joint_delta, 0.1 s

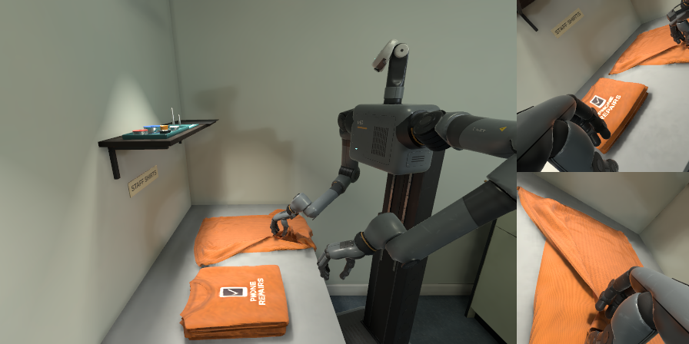R joints -16 12 -28 94 -36 -67 87, 417 -238 55, 2 0 -100, 66 -75 1, 28, tips 17 25 123, 26 69 124, 6 69 125, -15 69 121. L joints 40 93 -90 113 -68 -1 141, 420 252 203, 7 -6 -100, -80 59 -9, 28, tips 17 -24 124, 26 -69 125, 6 -69 125, -15 -69 121. Torso joints 870. Base. Camera 808 785 722, -26 -92 -29, -96 27 -2

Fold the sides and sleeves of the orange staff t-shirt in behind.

R513502494461502516526501t500500500i500499500m500500500r500500500 L497500503500499500500499t500501499i500500499m500500500r500500500 T501 B500500500
